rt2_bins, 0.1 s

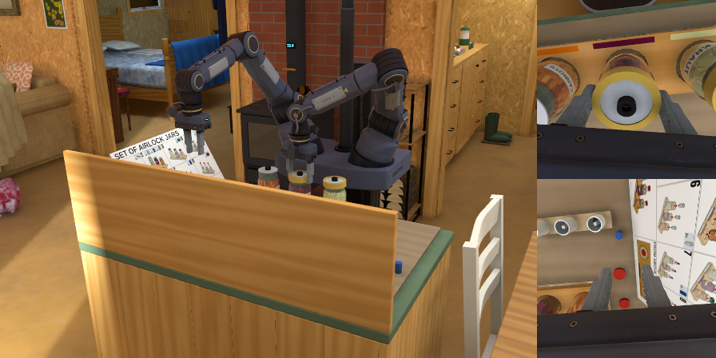R 577 -254 250, 0 0 -100, 0 -100 0, 36. L 376 16 134, 0 0 -100, 19 98 0, 72. Base. Camera 1903 857 783, -79 -50 -35, -52 85 -3

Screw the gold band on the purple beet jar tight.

0 128 128 128 128 128 128 172 128 128 128 128 128 128 109 128 128 128
